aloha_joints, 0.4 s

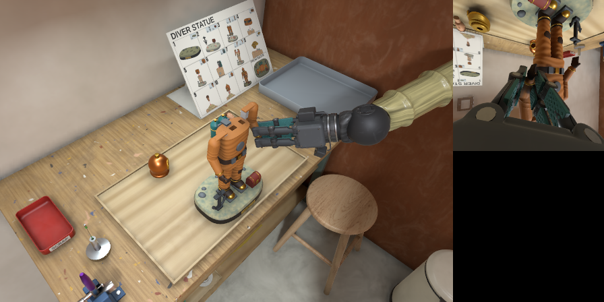R joints 122 63 51 137 18 38 -77, 687 -152 209, 81 45 -38, -39 89 23, 19. Torso joints 569. Base. Camera 373 309 725, 47 -50 -73, -71 -71 3
[2.129, 1.100, 0.890, 2.398, 0.308, 0.660, -1.340, 0.17, 0.569, 0.000, 0.000, 0.000]

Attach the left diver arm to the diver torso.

[2.130, 1.076, 0.893, 2.404, 0.326, 0.710, -1.324, 0.00, 0.569, 0.000, 0.000, 0.000]
